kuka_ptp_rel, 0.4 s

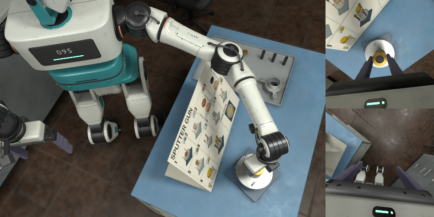R joints 117 24 -93 92 -65 97 -111, 433 -79 357, 0 0 -100, 0 -100 0, 128. L joints 67 60 -64 52 -102 88 -165, 501 575 107, 0 0 -100, -44 90 0, 52. Torso joints 337. Base. Camera 726 337 1127, -44 -6 -89, 9 99 -12

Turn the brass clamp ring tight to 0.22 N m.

R: PTP_REL {A1 -0.01, A2 -0.04, A3 -0.01, A4 -0.05, A5 -0.01, A6 0.00, A7 -0.02}
L: PTP_REL {A1 -0.08, A2 -0.05, A3 0.06, A4 -0.08, A5 -0.03, A6 -0.06, A7 0.69}
L: GRIP(66.5)
